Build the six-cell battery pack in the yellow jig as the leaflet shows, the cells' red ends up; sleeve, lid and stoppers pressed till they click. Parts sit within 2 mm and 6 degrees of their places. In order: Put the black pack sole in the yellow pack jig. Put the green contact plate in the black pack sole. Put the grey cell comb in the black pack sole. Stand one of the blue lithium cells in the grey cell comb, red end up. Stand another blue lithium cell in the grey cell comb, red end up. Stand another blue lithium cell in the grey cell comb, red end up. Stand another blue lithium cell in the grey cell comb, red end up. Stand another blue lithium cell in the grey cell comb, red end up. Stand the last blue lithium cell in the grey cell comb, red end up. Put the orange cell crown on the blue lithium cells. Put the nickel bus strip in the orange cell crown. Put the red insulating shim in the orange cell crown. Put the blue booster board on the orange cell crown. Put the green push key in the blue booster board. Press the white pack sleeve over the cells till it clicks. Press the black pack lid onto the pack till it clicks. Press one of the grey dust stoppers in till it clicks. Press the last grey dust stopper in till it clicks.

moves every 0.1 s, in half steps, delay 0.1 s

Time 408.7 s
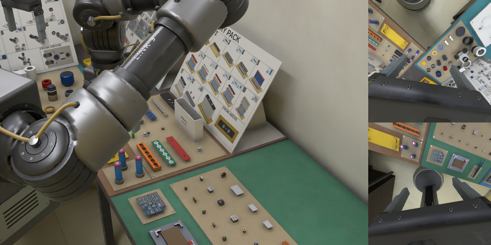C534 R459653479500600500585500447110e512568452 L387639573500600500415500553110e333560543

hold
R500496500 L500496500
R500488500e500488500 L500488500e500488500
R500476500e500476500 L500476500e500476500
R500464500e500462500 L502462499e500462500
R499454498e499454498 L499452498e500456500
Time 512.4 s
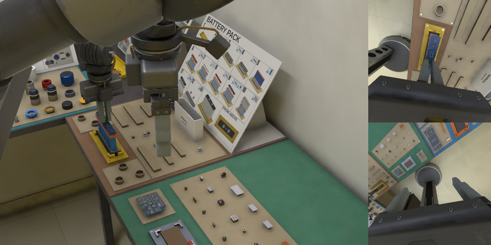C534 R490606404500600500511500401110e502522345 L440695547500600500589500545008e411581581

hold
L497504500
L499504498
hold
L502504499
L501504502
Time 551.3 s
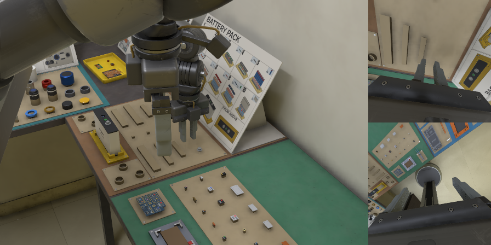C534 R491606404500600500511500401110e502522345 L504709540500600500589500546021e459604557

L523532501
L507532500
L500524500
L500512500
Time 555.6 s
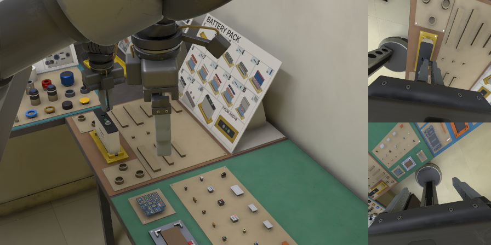C534 R490606404500600500511500401110e502522345 L441690555500600500589500546009e405577581

L484502492
L485504493
L489506495
L492508496
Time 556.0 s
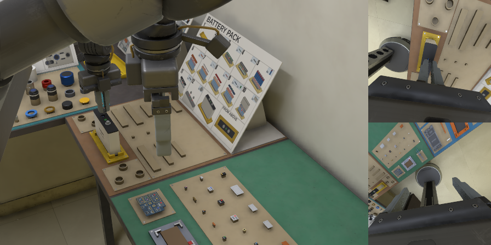C534 R490606404500600500511500401110e502522345 L438691553500600500589500546009e404577581

L498512497
L499516498
L500512500
hold
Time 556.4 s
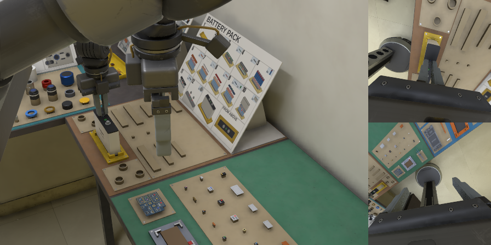C534 R490606404500600500511500401110e502522345 L437694553500600500589500546009e405578581

hold
L500504500
L500508500
L500510500
L500512500
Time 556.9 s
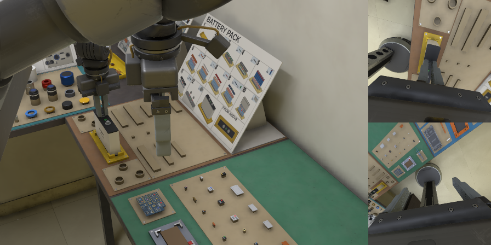C534 R490606404500600500511500401110e502522345 L437694553500600500589500546009e405578581

L500514500
hold
hold
hold
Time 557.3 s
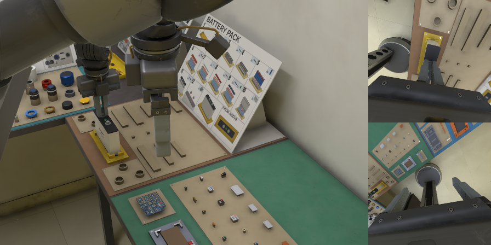C534 R490606403500600500511500401110e502522345 L437694553500600500589499546009e405579581

L500506500
L500500500
L500496500
L500494500
L499492498
hold
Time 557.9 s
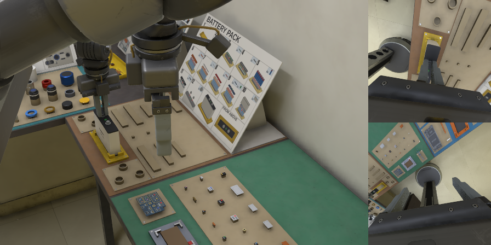C534 R491606404500600500511500401110e502522345 L437694553500600500589500546009e405578581

hold
hold
hold
L500502500
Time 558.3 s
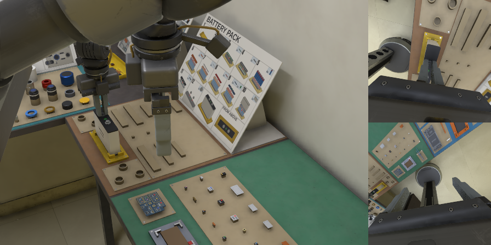C534 R491606404500600500511500401110e502522345 L437693553500600500589500546009e405578581

L500506500
hold
hold
hold
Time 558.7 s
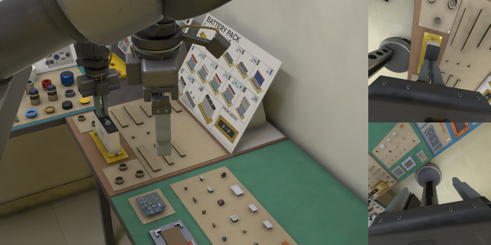C534 R490606404500600500511500401110e502522345 L437694553500600500589500546009e405579581

hold
L500502500500500500522
hold
hold
hold
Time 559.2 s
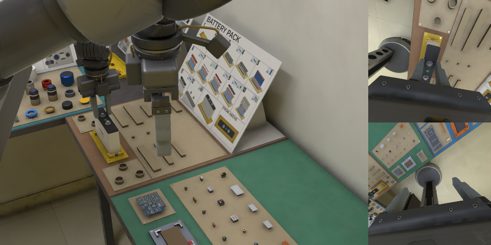C534 R490606404500600500511500401110e502522345 L437694553500600500589500546031e405579581

L499494498
L499486498
L502470499
L503452498
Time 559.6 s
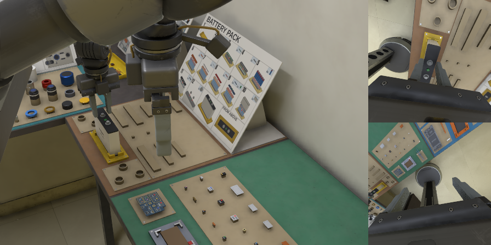C534 R491606404500600500511500401110e502522345 L437692553500600500589500546031e404577581

L510436490
L519430479
L526438471
L525454473
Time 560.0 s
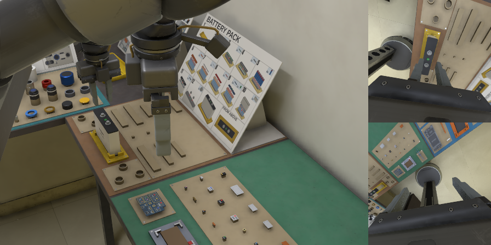C534 R490606404500600500511500401110e502522345 L440679549501600500589499546031e402573582

L519472482
L514484488
L505492494
hold
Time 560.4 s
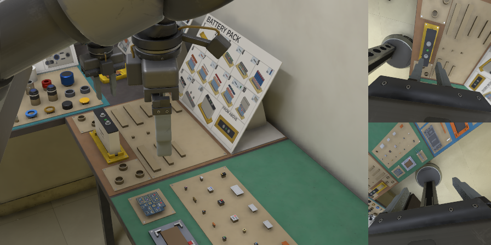C534 R491606404500600500511500401110e502522345 L443675546500600500589499546031e404574582

hold
hold
hold
hold
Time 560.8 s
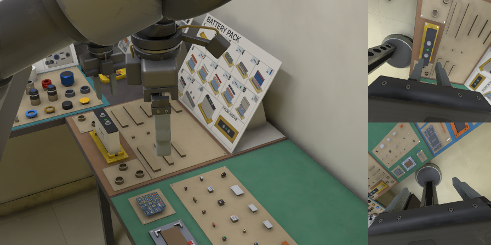C534 R490606404500600500511500401110e502522345 L443674546500600500589500546031e404574582

hold
hold
hold
hold
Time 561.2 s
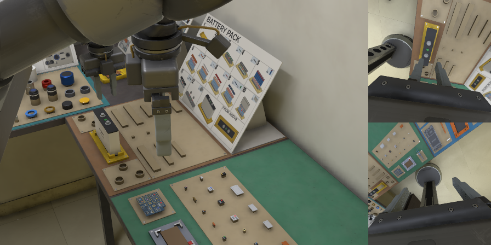C534 R490606404500600500511500401110e502522345 L443674546500600500589500546031e404574582

done
